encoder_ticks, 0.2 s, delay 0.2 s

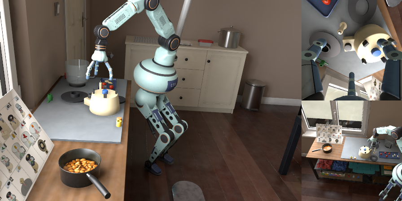R joints 103 41 88 17 48 -79, -147 -579 182, 2 -11 -99, 82 -57 9, 135, tips 0 -76 147, 65 38 147, -65 38 147. Torso joints 207. Base. Camera 931 -1665 694, -50 77 -39, 82 57 9
3223,2518,3055,2247,2592,1146,135,0,-76,147,65,38,147,-65,38,147,207,0,0,2048

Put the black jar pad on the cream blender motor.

3179,2468,3231,2241,2490,1348,136,0,-76,147,65,38,147,-66,38,147,206,0,0,2048
